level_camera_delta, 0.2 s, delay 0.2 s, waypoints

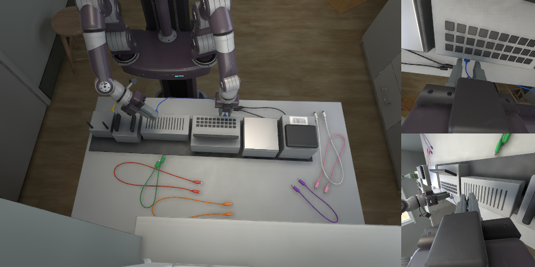R -209 969 513, 70 68 -22, -71 68 -15, 8. L 87 1061 577, -1 100 -1, -100 -1 6, 28. Base. Camera 1139, -2 91 41, 100 2 0

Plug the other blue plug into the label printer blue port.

R500501508504500500492 L475468502501499499500 B500500500
